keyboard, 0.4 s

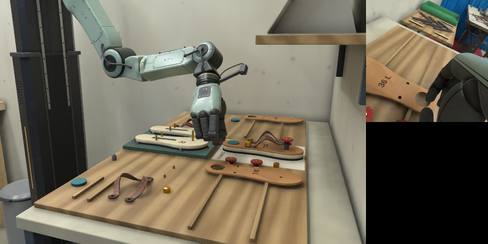R 98 269 813, 23 97 -8, -36 0 -93, 3, tips 22 40 128, 24 72 131, 8 52 90, -14 48 80. Base. Camera 343, 0 25 97, 100 0 0

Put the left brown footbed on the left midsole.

> d8 f11 s7 x1
